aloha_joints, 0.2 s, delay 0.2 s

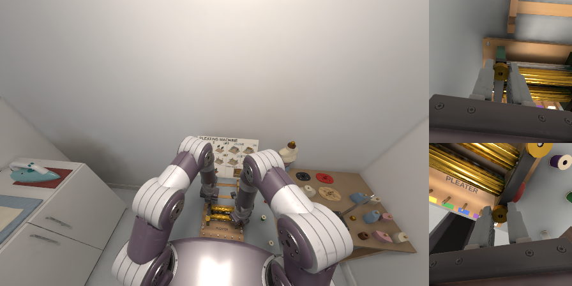R joints -24 23 56 103 3 -3 165, 290 -89 110, 1 0 -100, 59 -81 0, 23. L joints -20 42 31 98 -3 9 -163, 385 70 110, 0 1 -100, -11 -99 -1, 23. Torso joints 841. Base. Camera 25 8 921, 72 7 -69, 10 -100 0
[-0.356, 0.730, 0.545, 1.708, -0.050, 0.161, -2.845, 0.25, -0.414, 0.398, 0.985, 1.800, 0.056, -0.048, 2.872, 0.25, 0.841, 0.000, 0.000, 0.000]

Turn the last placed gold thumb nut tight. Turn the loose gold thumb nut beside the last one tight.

[-0.359, 0.724, 0.581, 1.671, -0.014, 0.170, -2.235, 0.37, -0.409, 0.427, 0.969, 1.803, -0.022, -0.062, 2.282, 0.37, 0.845, 0.000, 0.000, 0.000]
